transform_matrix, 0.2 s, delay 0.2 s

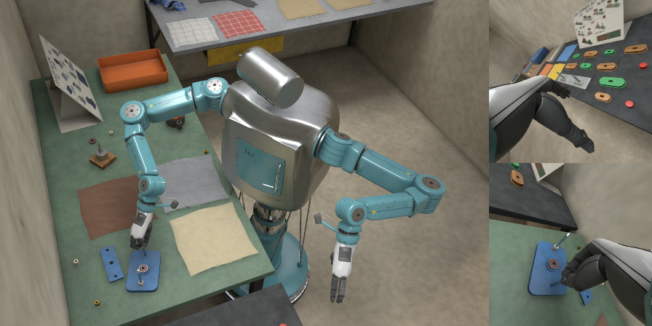R 543 -200 101, 0 0 -100, 99 10 0, 1, tips 14 36 124, 20 47 123, 3 59 125. L 400 430 282, 0 0 -100, -88 -47 0, 96, tips 15 12 123, 21 -106 124, 4 -106 125. Base. Camera 1139 559 1512, -58 -36 -73, -55 83 3
right matrix: -0.102 0.995 0.000 0.543 0.995 0.102 0.003 -0.200 0.003 0.001 -1.000 0.101; gripper: 0.001; thumb: 0.014 0.036 0.124; index: 0.020 0.047 0.123; middle: 0.003 0.059 0.125
left matrix: 0.468 -0.884 0.003 0.400 -0.884 -0.468 0.000 0.430 0.002 -0.002 -1.000 0.282; gripper: 0.096; thumb: 0.015 0.012 0.123; index: 0.021 -0.106 0.124; middle: 0.004 -0.106 0.125
base: 0.000 0.000 0.000

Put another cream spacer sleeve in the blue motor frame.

right matrix: -0.103 0.995 0.001 0.543 0.995 0.103 0.003 -0.200 0.003 0.001 -1.000 0.098; gripper: 0.000; thumb: 0.013 0.048 0.120; index: 0.021 0.044 0.123; middle: 0.004 0.049 0.121
